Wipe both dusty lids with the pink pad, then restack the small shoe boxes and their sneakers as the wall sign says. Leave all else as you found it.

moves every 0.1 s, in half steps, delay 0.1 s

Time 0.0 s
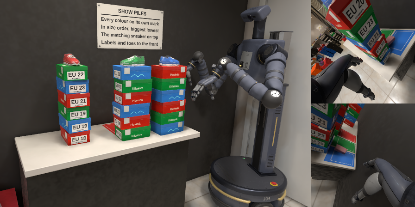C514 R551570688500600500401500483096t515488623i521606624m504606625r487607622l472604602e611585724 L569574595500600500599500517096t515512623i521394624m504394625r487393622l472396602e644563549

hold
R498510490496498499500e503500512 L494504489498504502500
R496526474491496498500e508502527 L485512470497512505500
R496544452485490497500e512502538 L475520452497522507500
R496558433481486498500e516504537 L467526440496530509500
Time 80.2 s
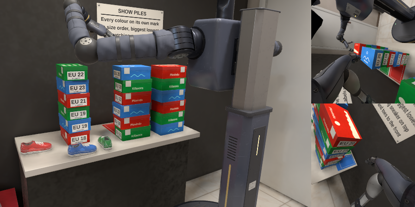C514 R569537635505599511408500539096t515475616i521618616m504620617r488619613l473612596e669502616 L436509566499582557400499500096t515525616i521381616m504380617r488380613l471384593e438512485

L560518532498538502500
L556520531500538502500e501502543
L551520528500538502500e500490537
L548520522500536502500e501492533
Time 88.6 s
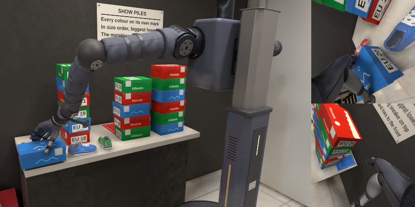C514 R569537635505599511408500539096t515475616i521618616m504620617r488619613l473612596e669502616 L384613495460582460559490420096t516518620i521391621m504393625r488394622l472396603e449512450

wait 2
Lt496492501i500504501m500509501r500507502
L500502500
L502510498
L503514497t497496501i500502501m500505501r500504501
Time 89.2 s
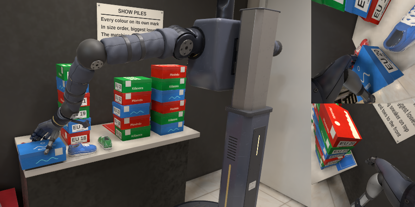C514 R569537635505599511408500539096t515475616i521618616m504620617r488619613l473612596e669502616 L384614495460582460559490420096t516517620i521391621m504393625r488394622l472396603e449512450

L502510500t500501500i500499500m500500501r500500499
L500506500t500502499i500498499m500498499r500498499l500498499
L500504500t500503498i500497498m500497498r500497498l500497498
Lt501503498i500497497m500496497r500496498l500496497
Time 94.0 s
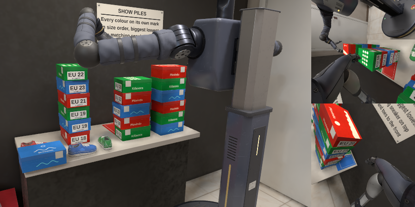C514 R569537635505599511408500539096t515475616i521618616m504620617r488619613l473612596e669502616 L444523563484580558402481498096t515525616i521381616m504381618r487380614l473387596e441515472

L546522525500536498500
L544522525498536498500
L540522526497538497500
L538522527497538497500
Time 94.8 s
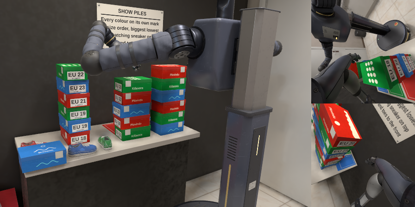C514 R569537635505599511408500539096t515475616i521618616m504620617r488619613l473612596e669502616 L463533574521582554417486553096t515525616i521381616m504381618r487380614l473387596e440522496

L525524523497536497500e499480545
L523524524497536497500e500476547
L519522521498532498500e501476543
L514516515498524500500e501478535
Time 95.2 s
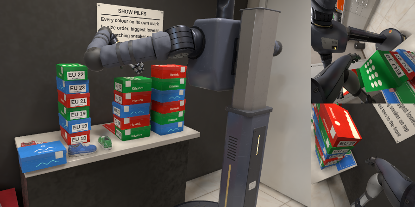C514 R569537635505599511408500539096t515475616i521618616m504620617r488619613l473612596e669502616 L469539579537582544434489575096t515525616i521381616m504381618r487380614l473387596e440517506

L508510509498516500500e502488520
L503504503500506500500e501496506
L500500500
hold
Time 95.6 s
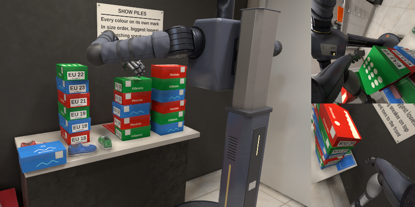C514 R569537635505599511408500539096t515475616i521618616m504620617r488619613l473612596e669502616 L471541581541582540442490581096t515525616i521381616m504381618r487380614l473387596e441515509

hold
L500522500
L500544500t500498501i500506503m500505503r500505503l499508506
L498546500t500495503i500506504m500506504l499512508
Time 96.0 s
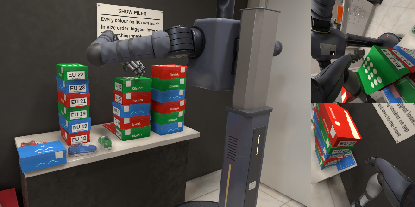C514 R570537635505599511408500539096t515475616i521618616m504620617r488619613l473612596e669502616 L471544581541582540442490581096t515525616i521381616m504381618r487380614l473387596e441517508

L498538500t500495503i500506504r500505503
L500528500t500496502i500504503m500505503r500504503l500504503
L500518500t500497501i500500499m500506503r500504503l500505503
L500510500t500502499r500505503
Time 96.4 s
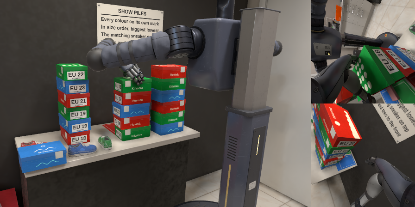C514 R570537635505599511408500539096t515475616i521618616m504620617r488619613l473612596e669502616 L471551581541582540442490581096t514521618i520386620m504389623r487388619l472401605e441520508

Lt501502499i501499499m500505502r500506503l500502501
Lm500505502r500506502l500501501
Lt501494502m499500500r500501501l500491495
Lt500487505i500504502m500501500r500501500
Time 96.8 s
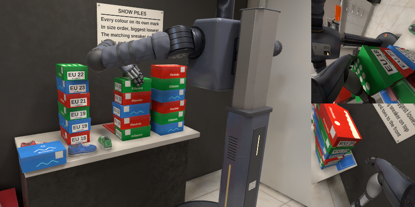C514 R569537635505599511408500539096t515475616i521618616m504620617r488619613l473612596e669502616 L471552581541582540442490581096t515523617i521385619m504393625r487393621l472404607e441520508

Lt500481506i499508503m500503500r500502500
L500500500t500483505i499509503m500506501r500504501l499495497
L501492496t501486503m500508501
L502484489500496498500r500506502
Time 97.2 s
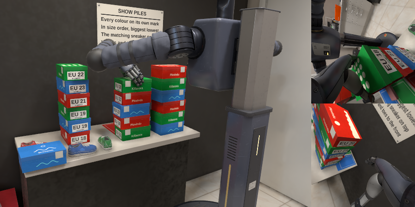C514 R569537635505599511408500539096t515475616i521618616m504620617r488619613l473612596e669502616 L470552581540582540442489581096t514515621i521388619m504390624r487391621l473399604e441520507

L498478472500488498500t499489502
L496476452500480500500t496490502r501507502e487486431
L493480430500472500500e487478403
L493482418500466498500t495490502i501507503
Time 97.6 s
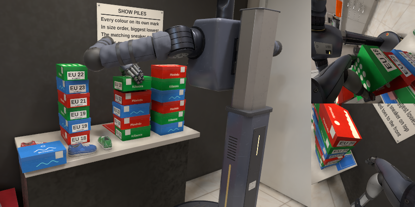C514 R569537635505599511408500539096t515475616i521618616m504620617r488619613l473612596e669502616 L470547573535582544433489573096t517514621i520388619m504390624r487391621l473398604e439517493

L494484413500462498500
L492488416500464500500t494490501m501509501
L491490418500464500500
L491490420500464498500
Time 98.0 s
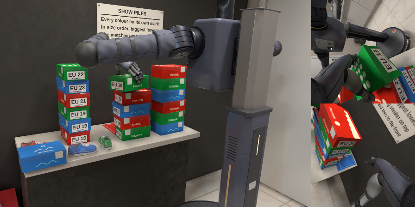C514 R569537635505599511408500539096t515475616i521618616m504620617r488619613l473612596e669502616 L467545555521582553415489551096t515514621i521388619m505390624r488391621l473398604e442509465

L489490422500464498500
L486490423500464500500
L484488426500464500500
L483486430500464498500
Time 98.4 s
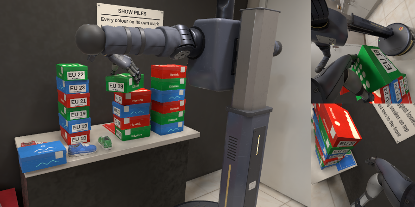C514 R569537635505599511408500539096t515475616i521618616m504620617r488619613l473612596e669502616 L464543538506582557404489525096t514514621i521388619m505390624r488391621l473398604e455494441

L479486433500464498500
L476486436498464500500t497492501r500508502e575452439
L473484440498464500500
L470482445500464500500
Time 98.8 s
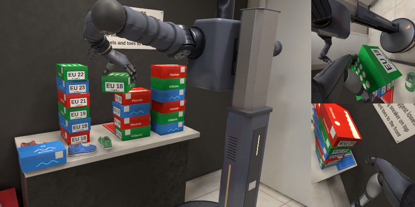C514 R569537635505599511408500539096t515475616i521618616m504620617r488619613l473612596e669502616 L459540523490582556401490497096t514514621i521388619m505391624r488391621l473398603e471482427

L465478450500464500500
L460476455500464500500
L453474463500464500500
L449472470500464500500
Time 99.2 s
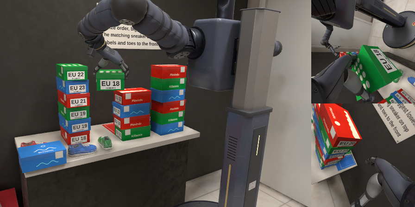C514 R569537635505599511408500539096t515475616i521618616m504620617r488619613l473612596e669502616 L450535512475582551405490469096t514514621i521388619m505391624r488391621l473398603e484477421

L440470480498462500500
L434466488498462500500e507480503
L429466495500464500500e493494506
L426468499500464502500m500510502r500509502e483510506
